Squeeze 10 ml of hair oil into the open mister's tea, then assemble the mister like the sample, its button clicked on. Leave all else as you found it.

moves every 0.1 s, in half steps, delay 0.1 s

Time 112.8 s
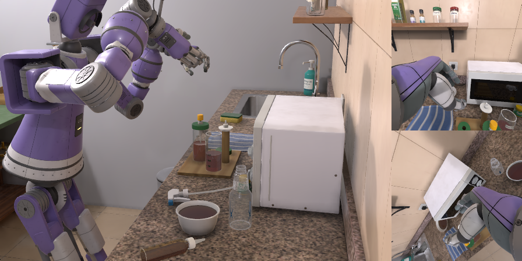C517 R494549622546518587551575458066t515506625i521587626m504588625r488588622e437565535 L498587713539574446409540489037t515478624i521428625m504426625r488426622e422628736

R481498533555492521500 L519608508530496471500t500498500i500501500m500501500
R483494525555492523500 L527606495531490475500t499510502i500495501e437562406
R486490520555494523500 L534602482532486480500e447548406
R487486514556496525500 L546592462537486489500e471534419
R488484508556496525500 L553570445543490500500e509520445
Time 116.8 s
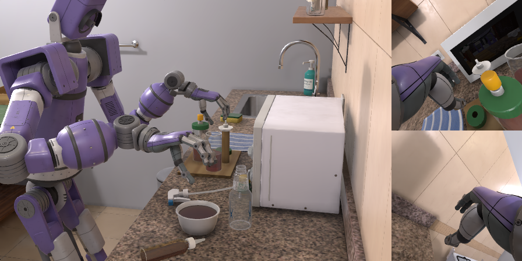C517 R496611518553572456562431462066t515506625i521587626m504588625r488588622e385601521 L516627695536593492409537520038t515480624i521427625m504427625r488426622e423641714

R436576482536542523500
R432576485536542525500
R433574487534542525500
R443584489526536521500
R460590494518524514500e495524513
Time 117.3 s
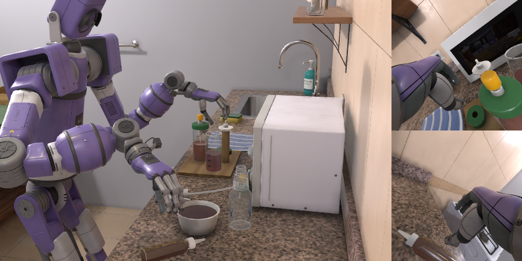C517 R478633514521593470551464422066t515506625i521587626m504588625r488588622e383605523 L516627695536593492409537520038t515480624i521427625m504427625r488426622e422641714

R480578496509512508500
R494558499
R500534500
hold
hold
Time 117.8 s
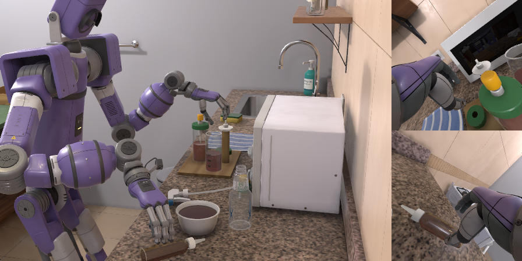C517 R474649514514596474546471416066t515506625i521587626m504588625r488588622e382610526 L516627695536593492409537520038t515480624i521427625m504427625r488426622e423641714

hold
R502510500t500504500i500496500m500495500r500495500
R502522500
R500526500i500496500m500495500r500495500
R500524500t500503500i500496500m500495500r500495500
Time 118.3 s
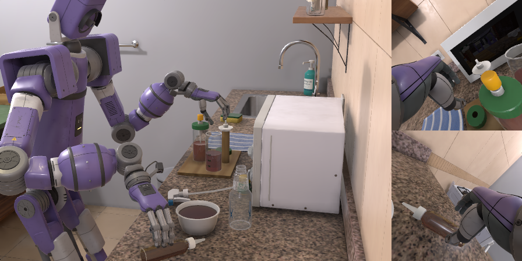C517 R474652514514596474546471416059t515509625i521584626m504583625r488584622e382611527 L516627695536593492409537520038t515480624i521427625m504427625r488426622e423641714

R502522500t500503500i500495500m500495500r500495500
R502522502t500503500i500495500m500495500r500495500
R500518500t500504500i500495500m500495500r500495500
R500518500t500504500i500495500m500495500r500495500
R500516500t500504500i500494500m500495500r500495500
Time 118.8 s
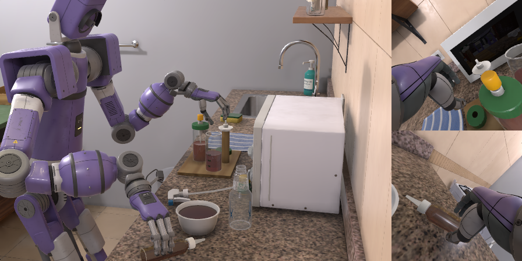C517 R474657514514596474547471417048t515514625i521577626m504576625r488577622e382614528 L516627695536593492409537520038t515480624i521427625m504427625r488426622e423641714

R500512500t500504500i500494500m500495500r500495500
R500506500t500505500i500494500m500495500r500495500
Rt500505500i500494500m500495500r500495500
Rt500502500i500498500m500499500r500494500
Rt500507499i500497499m500499499r500499500
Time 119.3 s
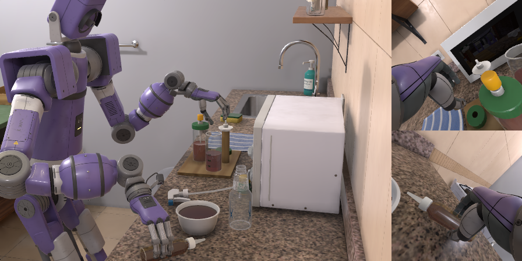C517 R474659514514596474546470417037t515517625i521570626m504570626r488570622e382615529 L516627695536593492409537520038t515480624i521427625m504427625r488426622e423641714

Rt500511498i500495499m500498499r500498499
R500498500t500513497i500494498r500497499
R500474500m500497499r500497499
R502444500t500513498i500492498m500495499r500498499e501474482
R504414509500496498500e507464477
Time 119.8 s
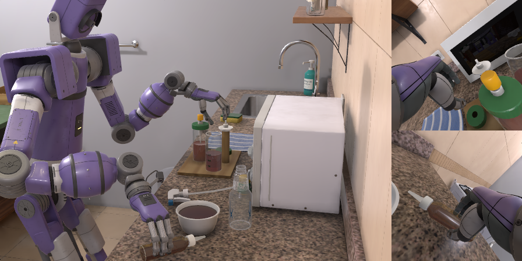C517 R474656514514596474547471417035t516519624i521569625m504570625r487569622e382614529 L516627695536593492409537520038t515480624i521427625m504427625r488426622e423641714

R512402525500490498500m500496499e510468478
R522424553502478498500e518486491
R535448580502468498500e526502501
R543468594501462496500e531512508
R548478601501460496500e534518513
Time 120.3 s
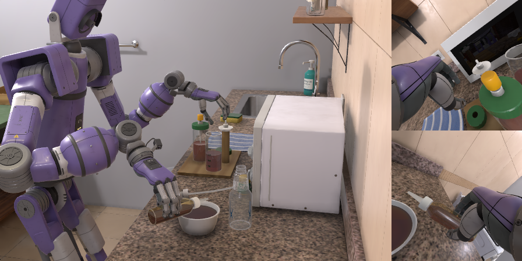C517 R480637527520596478560471426035t516519625i521569625m504569625r487569621e386609525 L516627695536593492409537520038t515480624i521427625m504427625r488426622e423641714

R546480601503460496500
R546480601503458496500
R546484601503458496500
R546480601503460496500
R546480601503460496500
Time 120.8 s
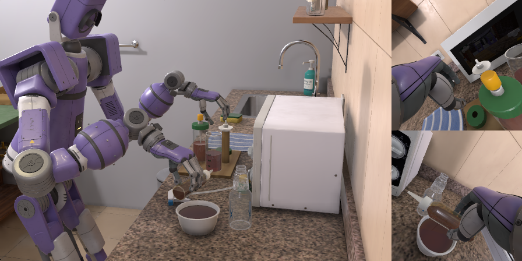C517 R492632554529595488582469452035t516519625i521569625m504569625r487569621e396614530 L516627695536593492409537520038t515480624i521427625m504427625r488426622e423641714

R548480601503458496500e553510520
R546482599503460496500e553504520
R546482599503460494500
R546480599503458494500
R547482597503460496500
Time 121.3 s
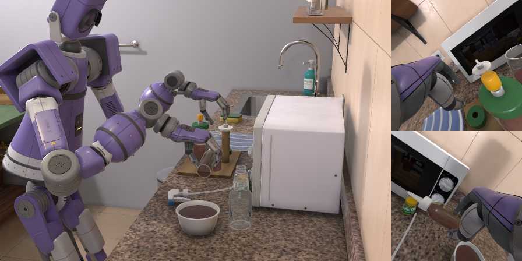C517 R506626584534594503594466489035t516519625i521569625m504569625r487569621e413617538 L516627695536593492409537520038t515480624i521427625m504427625r488426622e423641714

R548480601503460496500
R546482599503460496500
R548482601503458496500
R548482599503458496500
R547482597503460496500
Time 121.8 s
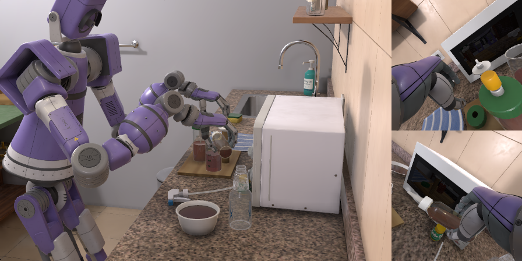C517 R517622608533593516591464520035t516519625i521569625m504569625r487569621e427616547 L516627695536593492409537520038t515480624i521427625m504427625r488426622e423641714

R545482592503462496500e559474540
R538484577503470496500e550474534
R526488554502478498500
R513494527502488498500
hold
